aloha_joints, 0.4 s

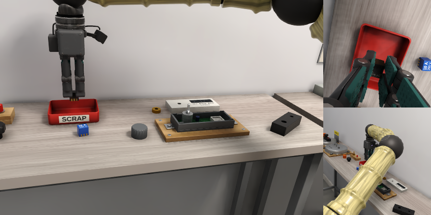R joints 119 -5 67 61 -53 -84 -21, 806 253 928, 0 0 -100, -98 18 0, 17. Torso joints 403. Camera 126 376 1183, 80 -44 -40, -45 -89 7
[2.069, -0.092, 1.177, 1.059, -0.926, -1.472, -0.370, 0.15, 0.403]

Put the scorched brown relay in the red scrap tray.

[2.033, -0.084, 1.163, 1.103, -0.955, -1.420, -0.346, 0.00, 0.403]
